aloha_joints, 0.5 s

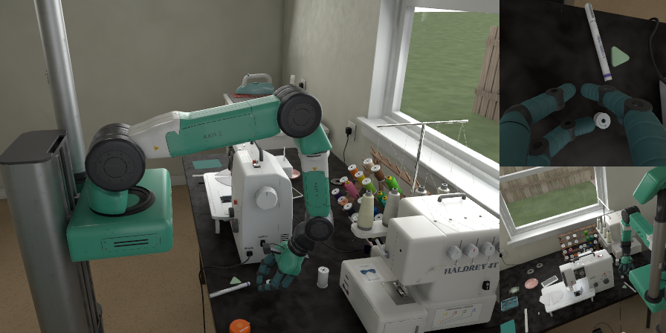R joints -2 73 99 20 39 -114, 401 65 35, -48 20 -85, -4 97 25, 5, tips 18 -15 147, 18 6 145, -18 48 147, -18 5 136. Torso joints 928. Camera 180 -853 795, 17 90 -40, 98 -19 0
[-0.031, 1.282, 1.721, 0.354, 0.678, -1.982, 0.04, 0.018, -0.015, 0.147, 0.018, 0.006, 0.145, -0.018, 0.048, 0.147, -0.018, 0.005, 0.136, 0.928]

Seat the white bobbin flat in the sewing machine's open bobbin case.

[-0.049, 1.331, 1.669, 0.370, 0.677, -1.979, 0.04, 0.018, -0.015, 0.147, 0.018, 0.006, 0.145, -0.018, 0.048, 0.147, -0.018, 0.005, 0.137, 0.928]
